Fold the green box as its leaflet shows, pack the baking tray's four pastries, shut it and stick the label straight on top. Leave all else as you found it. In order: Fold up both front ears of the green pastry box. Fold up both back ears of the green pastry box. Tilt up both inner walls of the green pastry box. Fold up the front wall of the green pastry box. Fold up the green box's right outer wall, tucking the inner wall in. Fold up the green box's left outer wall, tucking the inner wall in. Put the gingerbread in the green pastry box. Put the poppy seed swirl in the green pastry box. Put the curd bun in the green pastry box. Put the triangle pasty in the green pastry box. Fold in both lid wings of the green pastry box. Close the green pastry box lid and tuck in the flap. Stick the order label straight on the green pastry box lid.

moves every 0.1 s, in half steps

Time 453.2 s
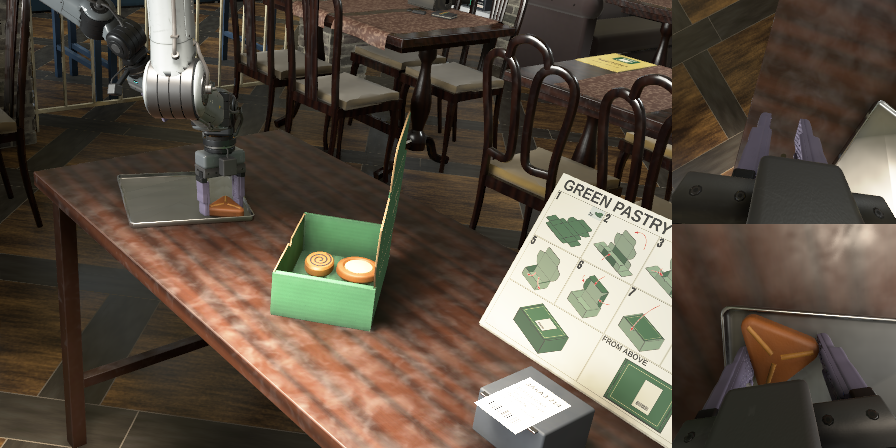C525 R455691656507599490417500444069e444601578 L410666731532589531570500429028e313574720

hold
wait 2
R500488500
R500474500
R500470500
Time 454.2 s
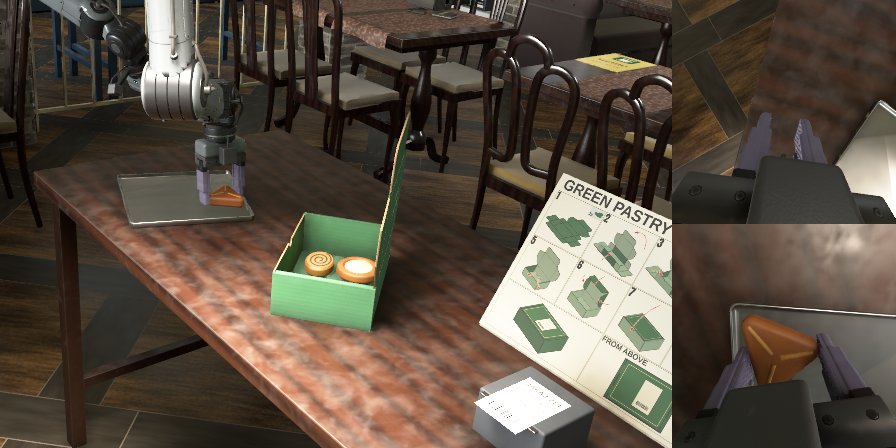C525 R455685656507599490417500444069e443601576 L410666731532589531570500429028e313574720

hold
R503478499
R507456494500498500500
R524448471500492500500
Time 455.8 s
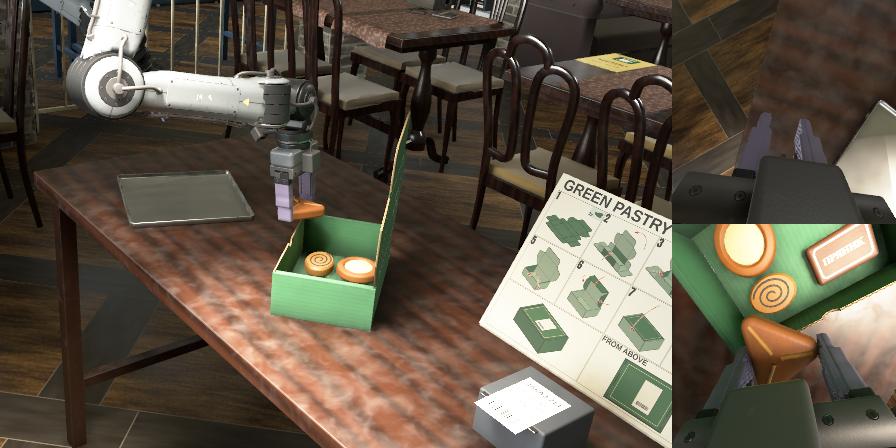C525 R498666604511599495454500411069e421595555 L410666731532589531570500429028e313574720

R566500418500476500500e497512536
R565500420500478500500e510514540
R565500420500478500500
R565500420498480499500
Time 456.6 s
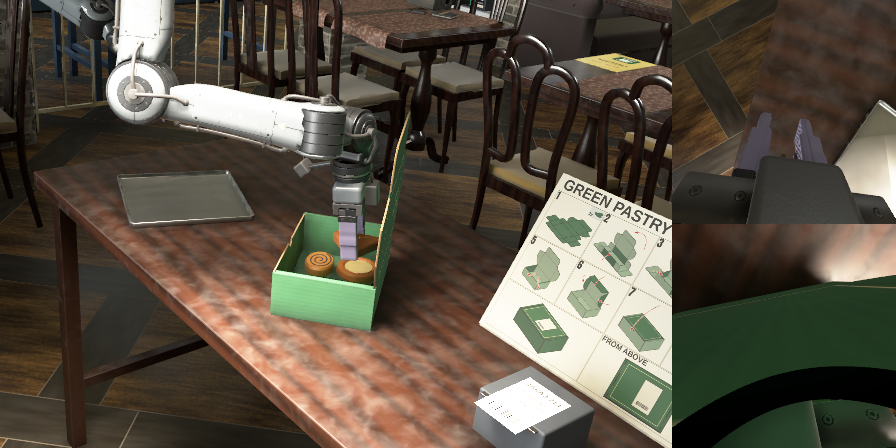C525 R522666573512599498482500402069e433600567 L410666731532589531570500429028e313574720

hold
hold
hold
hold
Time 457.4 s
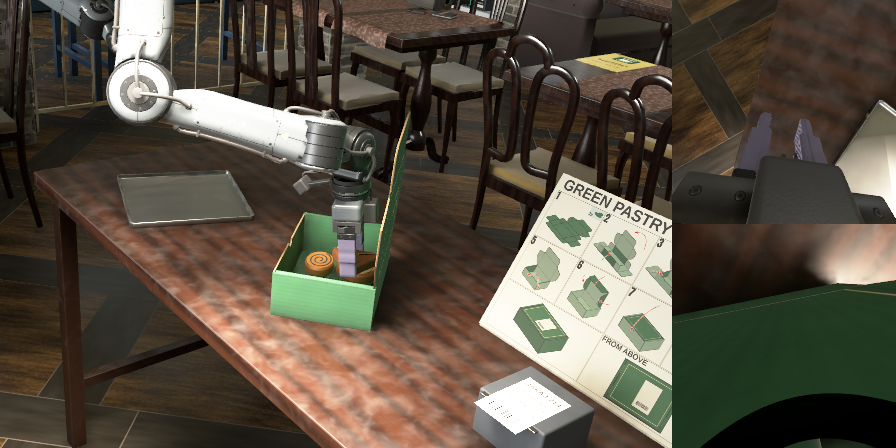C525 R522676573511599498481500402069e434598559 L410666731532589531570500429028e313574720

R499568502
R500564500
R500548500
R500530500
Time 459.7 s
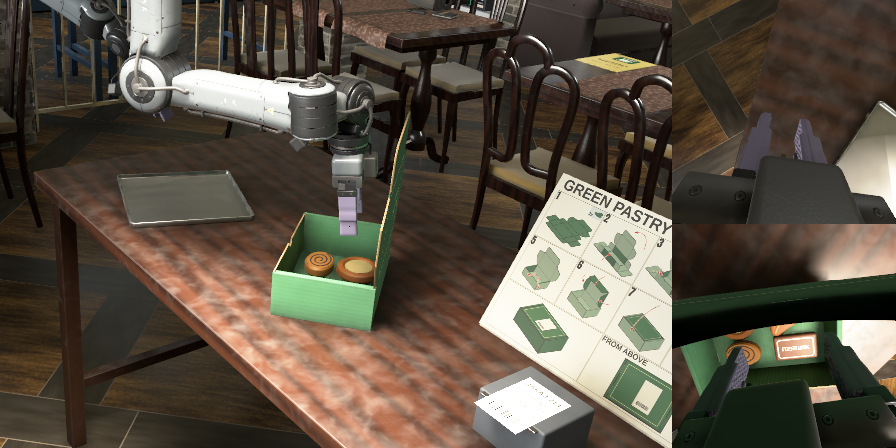C525 R520653576512599499489500401084e433601589 L410666731532589532570500429028e313574720

R497500497e476500495
Re476500491
Re476498491
Re477498492
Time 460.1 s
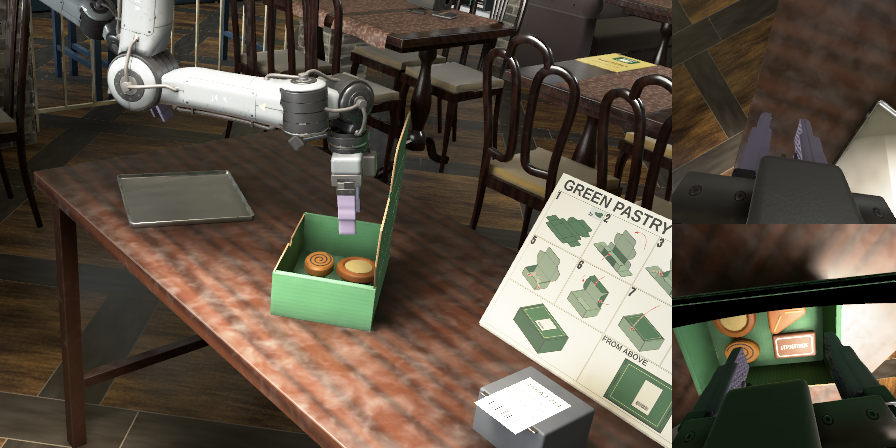C525 R519653575512599499490500401084e428601588 L410666731532589531570500429028e313574720

Re480498491
Re481498489
hold
Re488498488
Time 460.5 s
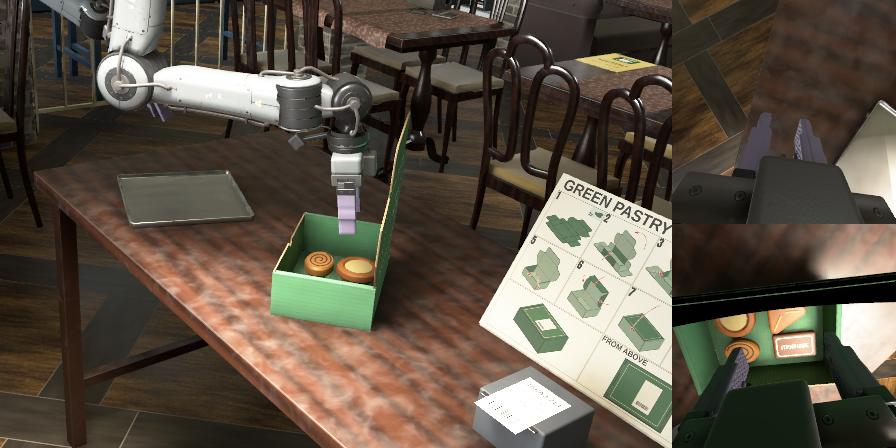C525 R519653575512599499490500401084e425601587 L410666731532589531570500429028e313574720

hold
Re492500488
hold
Re499500484
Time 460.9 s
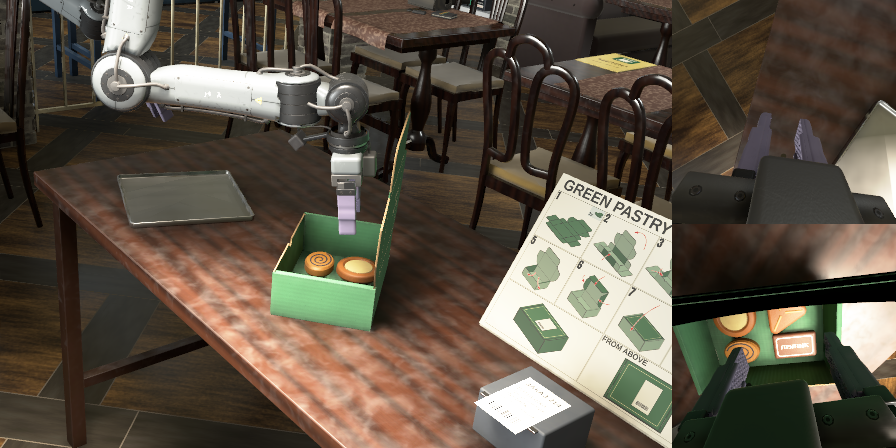C525 R519653575512599499490500401084e423601585 L410666731532589531570500429028e313574720

R501498498
hold
Re508502484
hold
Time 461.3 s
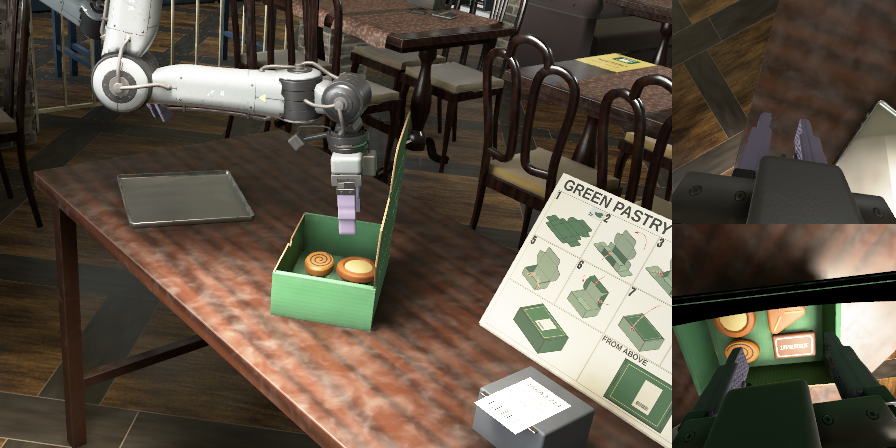C525 R519653575512599499490500401084e423601582 L410666731532589531570500429028e313574720

R494492504499494502494e504500482
R476474513497476501500e486496474
R469468519497468501500e473492472
R479482512499480502500e488496479
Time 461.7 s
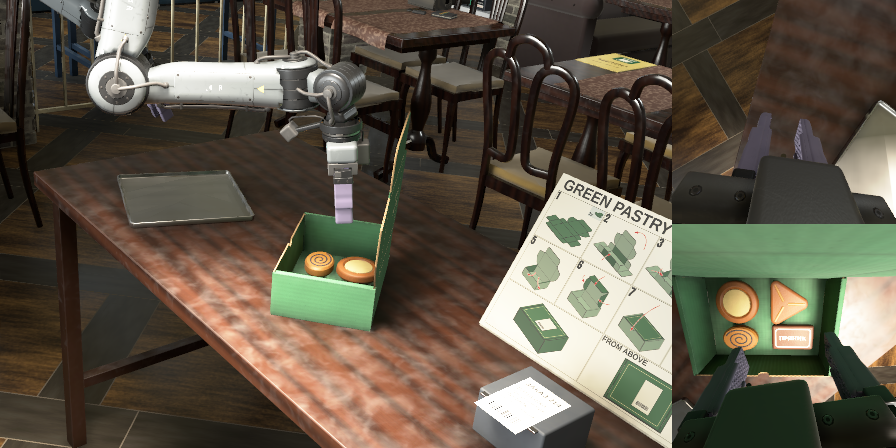C525 R515649577512599499504498400084e421600577 L410666731532589531570500429028e313574720

R497494503e507500485
Re512502483
R498500499500500500494e513500482
R482502510499484502500
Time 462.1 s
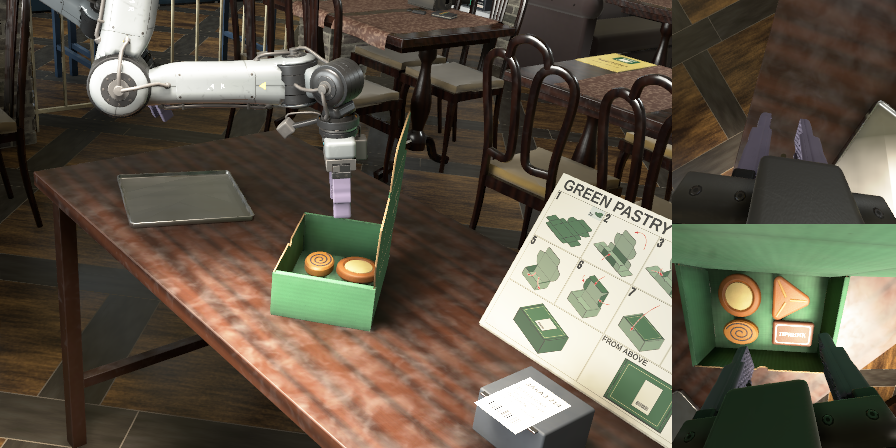C525 R514648578512599500507499400072e422600573 L410666731532589531570500429028e313574720

R463500523497460503500
R453502527497454501500
R456500524499460502500
R473500516499474502500e478494494
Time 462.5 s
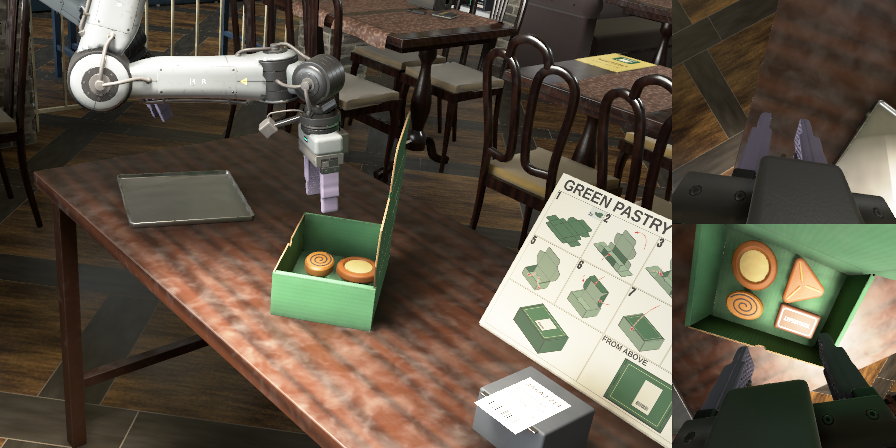C525 R505648583510599501537497407072e414598573 L410666731532589531570500429028e313574720

R491500505e494498493
R500500500500498500500e501500498
hold
hold
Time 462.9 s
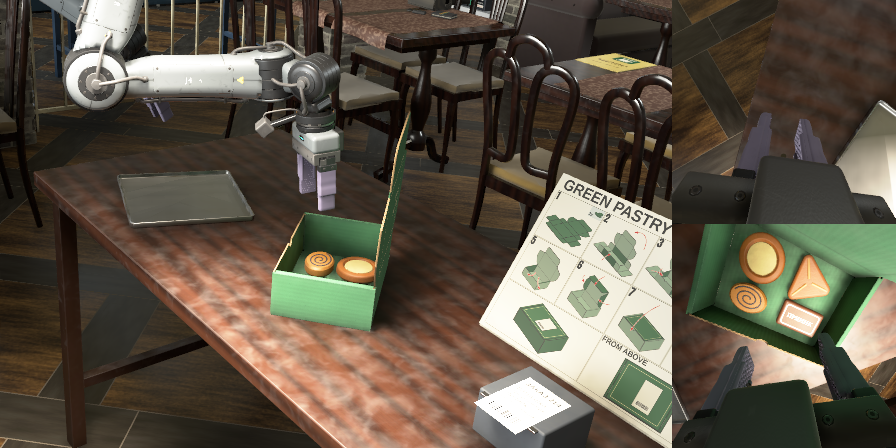C525 R504648584510600501542497409072e413597572 L410666731532589531570500429028e313574720

hold
R500494500 L500496500
R500482500e500484500 L500484500e500484500
R500470500e498466504 L500470500e500468500
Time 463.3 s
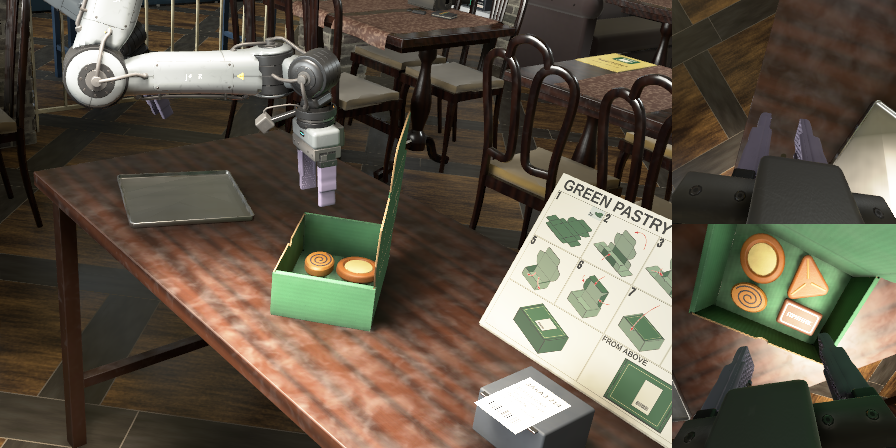C525 R504645584510600501541497409072e413596572 L410663731532589531570500429028e313573720

R500458500e499458502 L499458502e500458500
R499450502e502458490 L500450500e497456501
R500450500e502458490 L500450500e497456501
R501458498e501460498 L500458500e500458500
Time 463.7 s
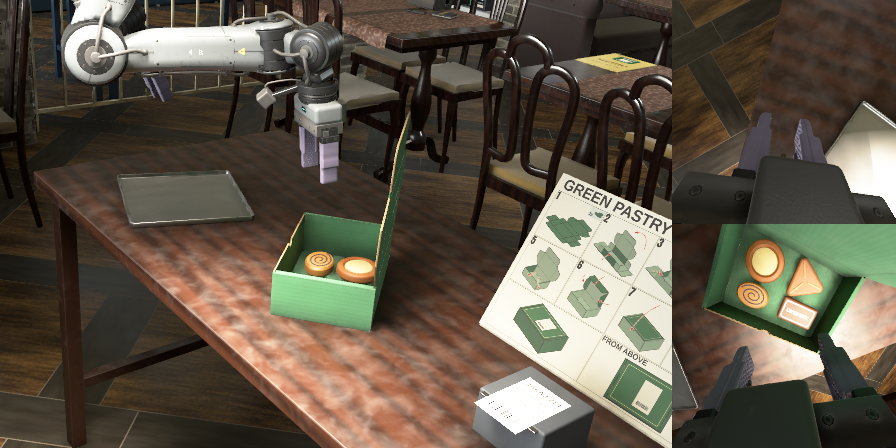C525 R504634584510600501541497409072e413587570 L410652731532589531570500429028e313563721

R500462500e498460504 L502462501e502460501
R500460500e500460500 L502460501e500460500
R500460500e500460500 L500460500e500460500
R500462500e499460502 L498462499e500460500
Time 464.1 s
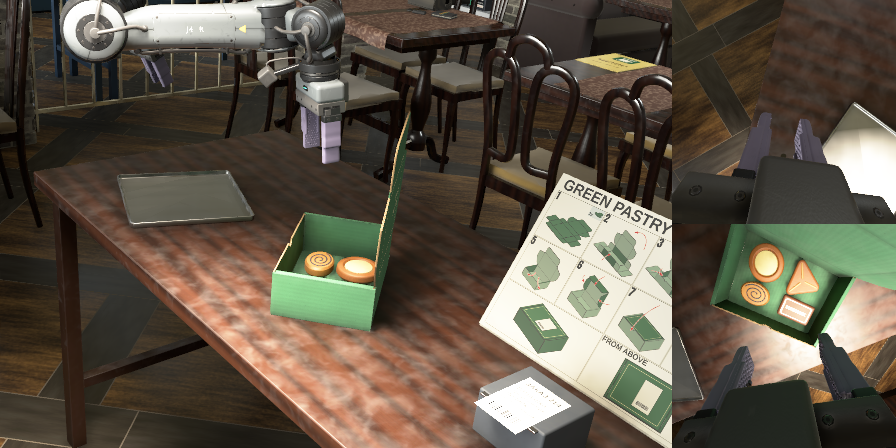C525 R504626584510600501541497409072e413578570 L410644731532589531570500429028e313554721

R500462500e499460502 L500460500e500460500
R502460501e500460500 L500460500e500460500
R500466500e499460506 L500466500e501462498
R500478500e498466514 L500478500e503470497
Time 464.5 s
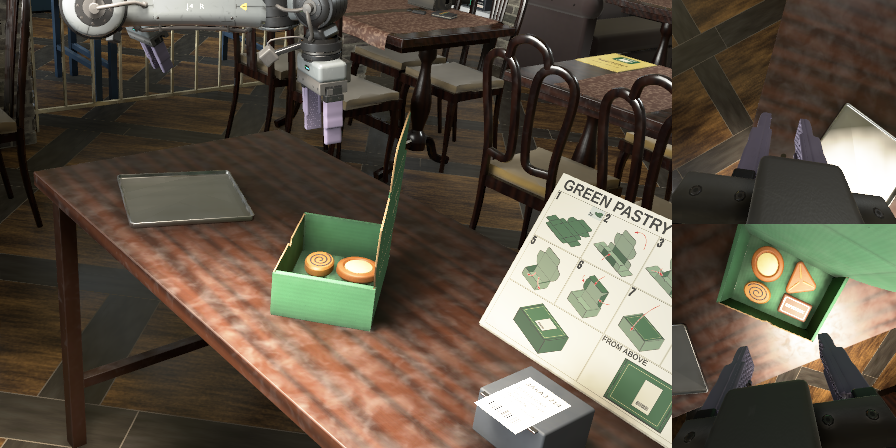C525 R504618584510600501541497409072e413569571 L410635731532589531570500429028e313545721

hold
L500498500
R498498499
L500498500
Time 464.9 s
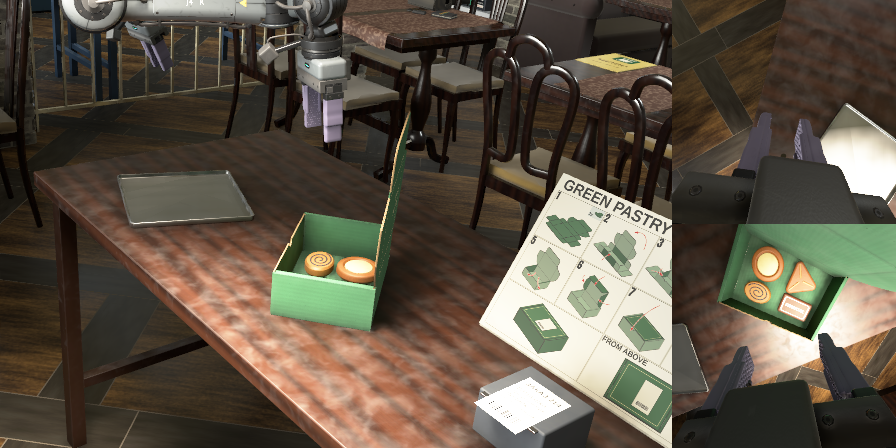C525 R504617584510600501541497409072e413567572 L410635731532589531570500429028e313543720

hold
B500500499
B501499494
B504496485
B506493474
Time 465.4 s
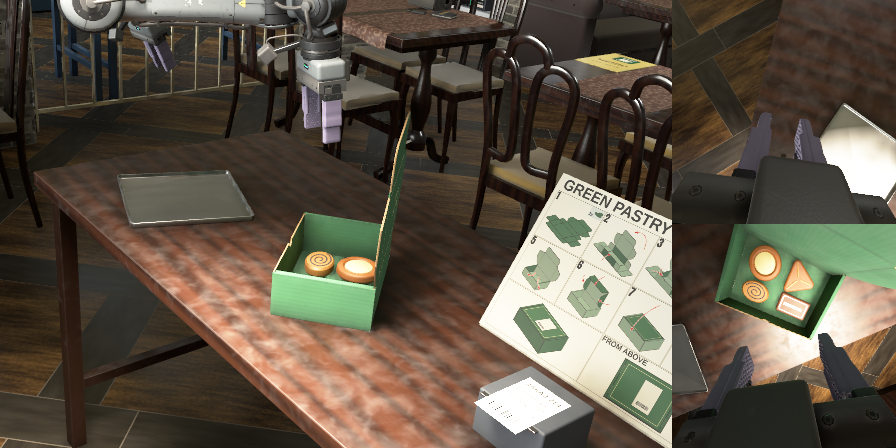C525 R504617581510600501539497408072e413567572 L413635730532589531569500427028e316543722

B508491464
B509489455
B511487446
B513485439
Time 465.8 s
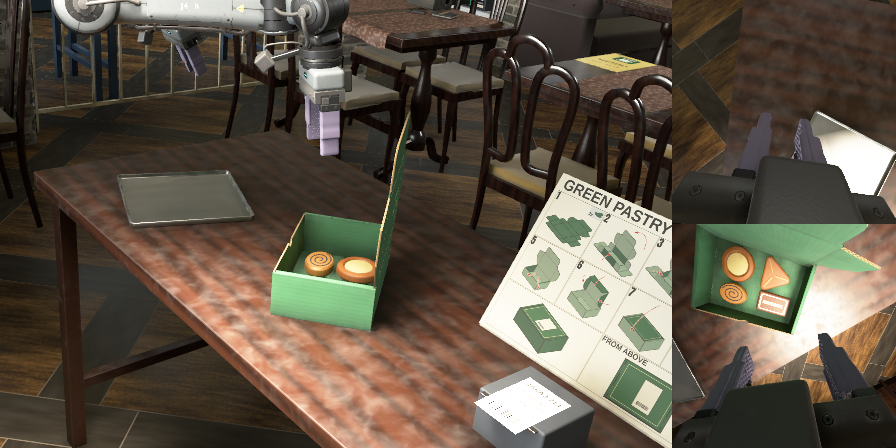C525 R504617565510600500527497404072e412567568 L435635725536589526558500419028e337543730

B514483434
B515482430
B515481426
B515480423
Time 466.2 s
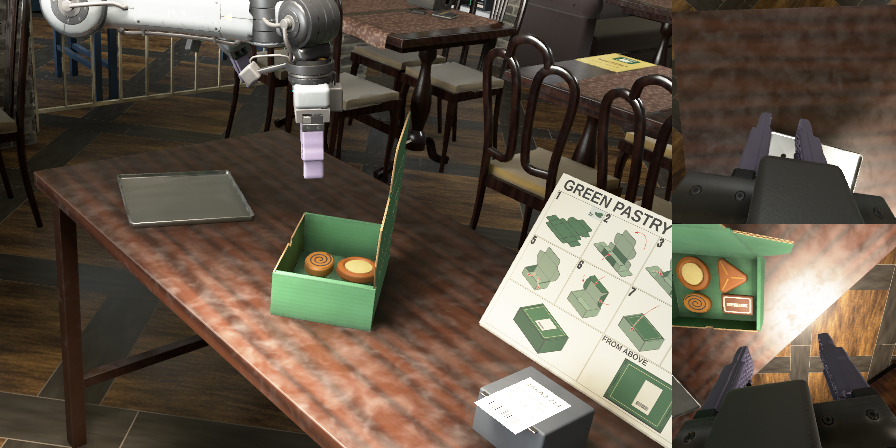C525 R500617539510600498505497400072e411567562 L467635711541589518539500408028e373543737

B516480422
B516480423
B515481426
B514482430
